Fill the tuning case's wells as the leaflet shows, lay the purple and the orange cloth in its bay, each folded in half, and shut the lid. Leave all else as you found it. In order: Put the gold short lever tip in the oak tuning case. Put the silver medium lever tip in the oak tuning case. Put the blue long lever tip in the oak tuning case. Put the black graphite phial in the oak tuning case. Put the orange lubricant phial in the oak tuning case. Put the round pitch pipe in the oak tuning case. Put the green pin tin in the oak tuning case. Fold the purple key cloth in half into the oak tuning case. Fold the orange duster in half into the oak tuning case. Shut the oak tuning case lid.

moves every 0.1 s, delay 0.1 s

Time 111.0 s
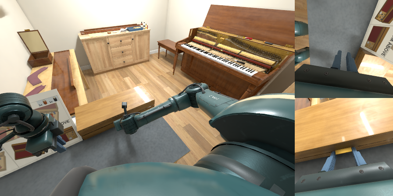C544 R462637343466572560587500549051e550576330 L421604289500600500450500587016e374542230

L500500499500500500540
R499499500500500500500 L500500500500500500540
L500500500500500500533
hold
hold
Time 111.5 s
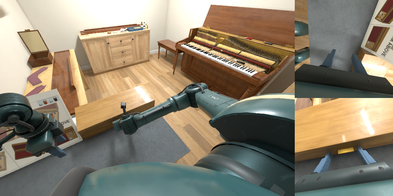C544 R461637342465572560586500551080e549576330 L422604289500600500450500587059e374542231

hold
hold
hold
R503494495
R508484486
R512474480e508490504
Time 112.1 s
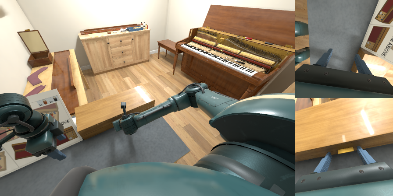C544 R462635340465572560586500551080e551575330 L422604289500600500450500587070e374542231

R514469477e507488504 L500500500
R514466476
R514464475
R514462475500501500500
R514461475
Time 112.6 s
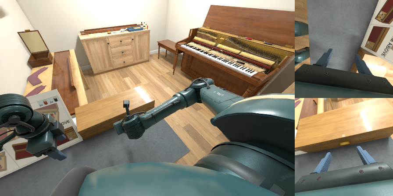C544 R470617327465572560586500551080e554570332 L421604289500600500450500587070e374542231

R511470481
R505486491
R501497498
hold
hold
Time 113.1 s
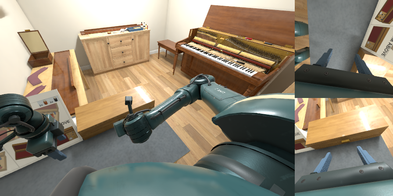C544 R474607321465572560586500550080e553568333 L422604289500600500450500587070e374542231

hold
hold
hold
hold
hold
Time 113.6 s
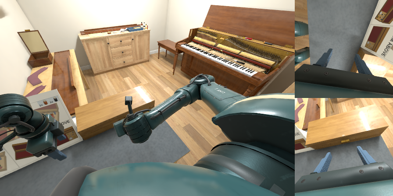C544 R474607321465572560586500550080e553568333 L422604289500600500450500587070e374542231

hold
hold
hold
hold
hold
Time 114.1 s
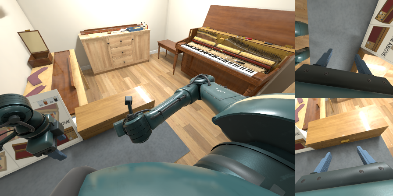C544 R474607321465572560586500550080e553568333 L422604289500600500450500587070e374542231

done
